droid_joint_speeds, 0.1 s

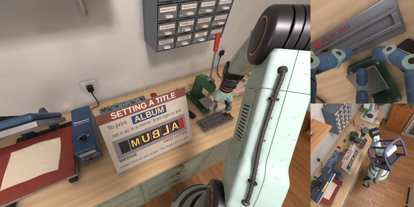R joints 43 29 106 1 41 -74, 347 -342 978, -2 -4 -100, 86 50 -4, 31, tips 0 -24 146, 20 12 147, -21 12 147. Torso joints 318. Base. Head -25 47. Camera 40 177 1570, 61 -29 -74, -42 -91 0

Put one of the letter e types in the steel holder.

[-0.42, 0.17, -0.76, 0.17, 1.05, 0.67, 0.78, 0.000, 0.000, 0.000, 0.000, 0.000, 0.000, 0.000, 0.000, 0.000, 0.000, 0.000, 0.000, 0.00, 0.00, 0.00]
